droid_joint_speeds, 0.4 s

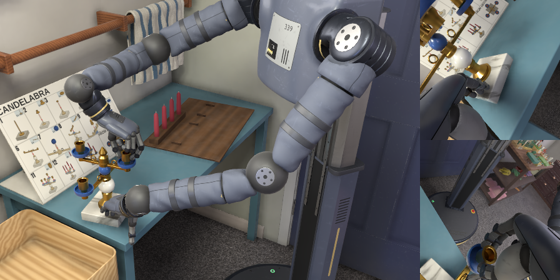R joints 59 24 -66 68 94 -104 -112, 495 -135 223, 0 0 -100, -89 45 0, 22, tips 15 26 125, 24 62 126, 7 64 126, -10 40 66, -22 39 59. L joints 33 0 -42 47 67 -48 -78, 533 -66 36, 11 -15 -98, -11 98 -16, 96, tips 15 12 123, 21 -106 124, 4 -106 125, -13 -107 122, -28 -104 102. Torso joints 847. Base. Camera 735 935 882, -36 -79 -49, -91 40 3

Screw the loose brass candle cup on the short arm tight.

[-0.34, 0.45, 0.30, 0.60, 0.00, 0.88, 1.43, 0.95, 0.003, 0.040, -0.010, -0.002, -0.008, -0.008, -0.003, -0.020, -0.007, 0.000, 0.000, -0.007, 0.002, 0.002, -0.008, 0.00, 0.00, 0.00, -0.01, 0.01, 0.00, -0.01, 0.00, 0.000, 0.000, 0.000, 0.000, 0.000, 0.000, 0.000, 0.000, 0.000, 0.000, 0.000, 0.000, 0.000, 0.000, 0.000, 0.003, 0.000, 0.000, 0.000]
